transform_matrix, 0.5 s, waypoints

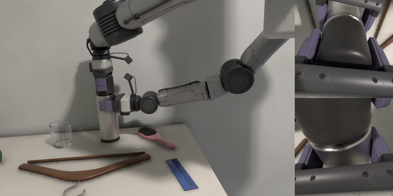R 685 78 157, 84 54 1, 54 -84 0, 74. L 683 77 225, 0 0 -100, -55 84 0, 73. Camera -80 694 408, 64 -73 -24, -76 -65 -6
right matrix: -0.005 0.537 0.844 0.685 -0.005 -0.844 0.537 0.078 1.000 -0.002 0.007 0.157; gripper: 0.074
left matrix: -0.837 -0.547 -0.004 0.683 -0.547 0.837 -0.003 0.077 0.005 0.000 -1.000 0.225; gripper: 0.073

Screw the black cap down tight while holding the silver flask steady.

right matrix: -0.001 0.549 0.836 0.683 0.000 -0.836 0.549 0.079 1.000 0.001 0.001 0.157; gripper: 0.061
left matrix: -0.930 -0.367 -0.001 0.681 -0.367 0.930 0.000 0.078 0.001 0.000 -1.000 0.222; gripper: 0.060
